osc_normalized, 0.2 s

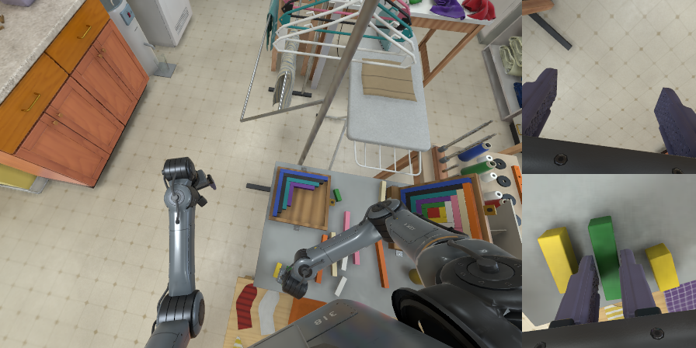R 79 -85 915, 0 0 -100, -71 -70 0, 23. L 502 99 1129, 0 0 -100, 0 100 0, 94. Base. Camera 211 -23 1863, 33 -15 -93, -41 -91 0

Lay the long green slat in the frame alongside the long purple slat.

[0.000, 0.000, 0.000, 0.000, 0.000, 0.000, 0.99, 0.000, 0.000, 0.000, 0.000, 0.000, 0.000, -1.00, 0.000, 0.000, 0.000]
